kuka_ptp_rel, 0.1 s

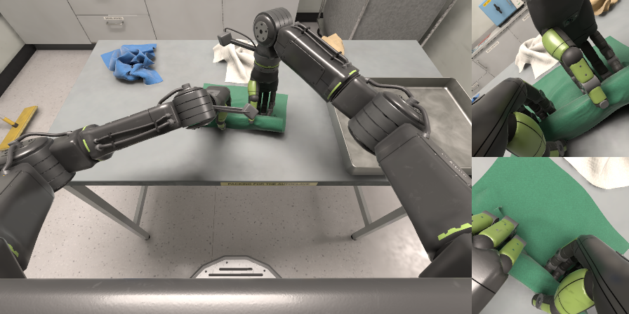R joints 69 9 -60 57 66 -103 48, 515 -46 851, -70 12 -71, 71 -6 -70, 28, tips 18 19 125, 21 64 127, 4 61 127, -12 57 122, -27 53 109. L joints 57 27 -72 107 20 -76 67, 524 31 842, 17 -9 -98, -97 14 -18, 30, tips 15 -17 124, 21 -63 125, 4 -62 125, -13 -58 122, -28 -58 109. Torso joints 371. Base. Head 0 58. Camera 92 0 1325, 53 0 -85, 0 -100 0

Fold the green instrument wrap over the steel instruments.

R: GRIP(13.1)
L: GRIP(15.0)
L: SET_middle({middle_x 0.0, middle_y -0.1, middle_z 1.1})
